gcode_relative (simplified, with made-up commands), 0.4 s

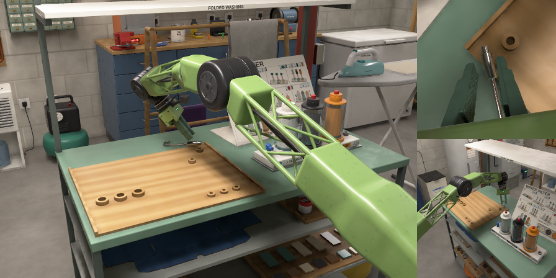R 1040 233 42, -23 -57 -79, -93 37 0, 26. Base. Camera -298 522 592, 90 -23 -38, -25 -97 0

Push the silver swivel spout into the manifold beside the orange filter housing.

G91 G1 X-1.0 Y-2.6 Z-6.2
